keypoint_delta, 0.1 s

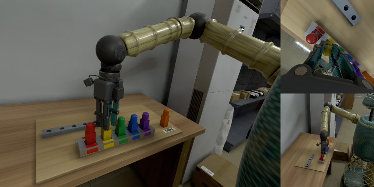R -83 250 432, 0 100 1, 50 0 86, 24. Camera 355, 4 30 95, 99 -13 0

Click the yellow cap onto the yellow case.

R500510500507500510493500487
